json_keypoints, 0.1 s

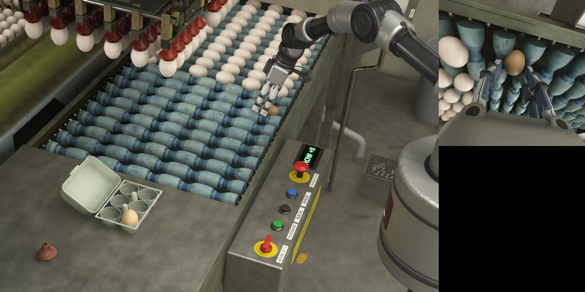R 603 -382 2, 28 0 -96, 0 100 0, 52. Camera 161 1491 1177, 24 -78 -58, -94 -34 8
{"arm": {"points": [569.2, -381.6, 117.2, 602.5, -417.7, 2.0, 602.7, -346.1, 1.9]}}

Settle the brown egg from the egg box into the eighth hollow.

{"arm": {"points": [569.2, -381.5, 128.2, 602.5, -417.7, 13.0, 602.7, -346.0, 12.9]}}
